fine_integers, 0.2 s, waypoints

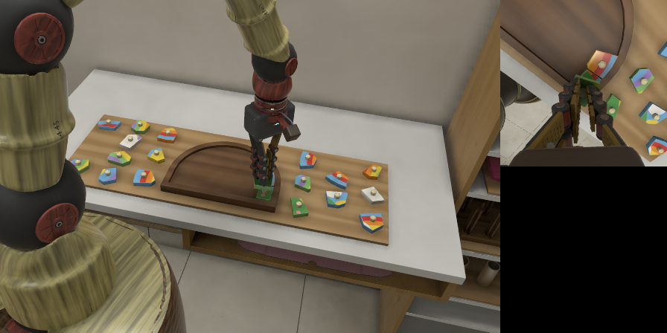R 487 -142 95, 0 -1 -100, 83 -55 1, 9. Base. Camera -235 -397 792, 69 28 -67, 42 -91 5
48749,-14243,9494,27604,14812,-64,881,0,0,0

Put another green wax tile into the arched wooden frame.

48529,-10463,7932,28025,14260,-27,0,6,-86,1
